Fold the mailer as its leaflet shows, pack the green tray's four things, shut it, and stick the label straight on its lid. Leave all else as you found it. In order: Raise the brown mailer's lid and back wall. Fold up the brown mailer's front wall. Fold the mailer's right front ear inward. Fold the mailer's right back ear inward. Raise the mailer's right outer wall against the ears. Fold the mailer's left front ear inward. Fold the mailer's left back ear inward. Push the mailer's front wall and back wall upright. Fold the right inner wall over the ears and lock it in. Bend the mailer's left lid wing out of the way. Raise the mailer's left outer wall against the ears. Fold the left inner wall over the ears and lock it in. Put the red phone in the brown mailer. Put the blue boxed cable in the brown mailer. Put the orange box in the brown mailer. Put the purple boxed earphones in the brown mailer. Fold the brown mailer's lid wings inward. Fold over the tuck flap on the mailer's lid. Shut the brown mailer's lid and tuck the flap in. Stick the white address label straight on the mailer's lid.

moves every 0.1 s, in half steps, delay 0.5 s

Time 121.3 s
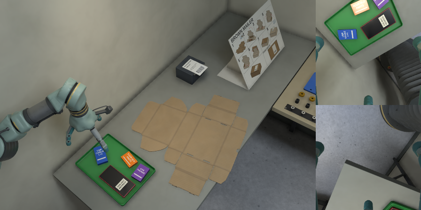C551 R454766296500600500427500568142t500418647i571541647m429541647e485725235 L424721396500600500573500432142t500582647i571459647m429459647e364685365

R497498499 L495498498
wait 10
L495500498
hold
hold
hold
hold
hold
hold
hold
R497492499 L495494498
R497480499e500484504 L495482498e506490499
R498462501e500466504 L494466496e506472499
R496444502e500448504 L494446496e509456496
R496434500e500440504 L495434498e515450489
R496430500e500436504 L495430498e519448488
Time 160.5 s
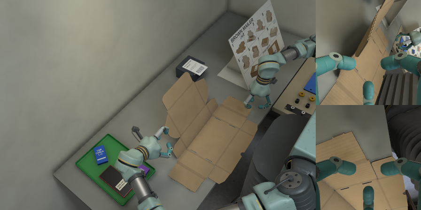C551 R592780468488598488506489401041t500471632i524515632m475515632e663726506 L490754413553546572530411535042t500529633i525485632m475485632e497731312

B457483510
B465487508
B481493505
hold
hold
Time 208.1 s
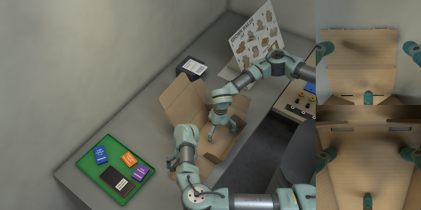C551 R549794446500600500540500408110t500438646i555531645m444531646e610722479 L508788396497600496401497512118t500567647i558467647m442466646e516716329

L526470511553498460500t500504500m499499500
L524472511553498460500
L521480515557498456500
L520484516563500454500
L516492517567500452500
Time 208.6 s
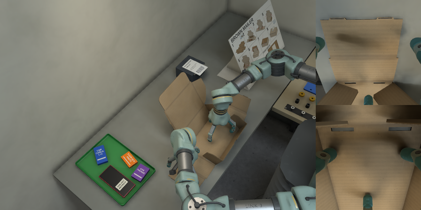C551 R549794446500600500540500408110t500438646i555531645m444531646e610722479 L512785397509599512401508512142t500579647i571459646m429459646e516719323

L514494518568500451500
L512498519568498450500
L512498519565498453500
L508498514548498464500
hold
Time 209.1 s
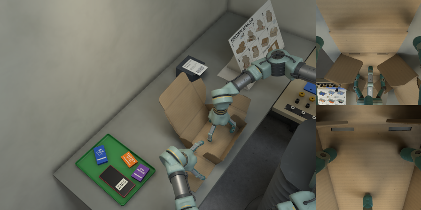C551 R549794446500600500540500408110t500438646i555531645m444531646e610722479 L517780401536580547407530519142t500582647i572459647m429459646e519729308

L502498504512498493500
hold
hold
hold
Lt500501499i501499499m499499499
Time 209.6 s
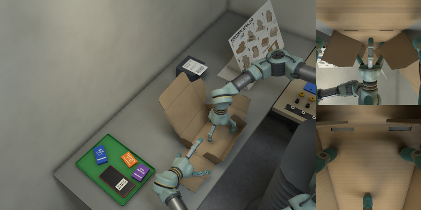C551 R549794446500600500540500408110t500438646i555531645m444531646e610722479 L520779405554541573418546535142t500582647i571459647m429459646e526745303

Lt500509495i507496496m492496496
Lt500518488i516491489m483490489
Lt500524483i521488485m479488485
Lt500518485i518490485m482490486
hold
Li505497495
